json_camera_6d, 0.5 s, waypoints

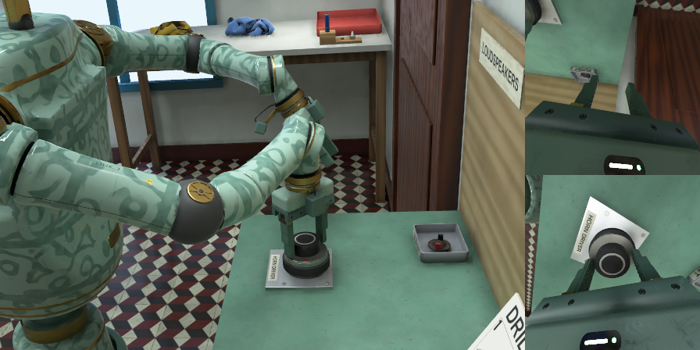R 81 127 1189, 7 90 43, 80 -31 51, 67. L 142 -42 1329, 60 77 22, 24 -43 87, 50. Base. Camera 1490, -7 -90 -43
{"right": {"position": [0.081, 0.127, 1.189], "rotation": [-0.589, -0.309, 0.747, 0.805, -0.308, 0.507], "gripper": 0.067}, "left": {"position": [0.142, -0.042, 1.329], "rotation": [-0.765, 0.470, 0.441, 0.238, -0.429, 0.871], "gripper": 0.050}, "base": [0.000, 0.000, 0.000]}

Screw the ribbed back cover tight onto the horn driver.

{"right": {"position": [0.081, 0.127, 1.189], "rotation": [-0.973, -0.032, 0.227, 0.219, -0.432, 0.875], "gripper": 0.067}, "left": {"position": [0.141, -0.042, 1.329], "rotation": [-0.764, 0.470, 0.441, 0.238, -0.429, 0.871], "gripper": 0.050}, "base": [0.000, 0.000, 0.000]}
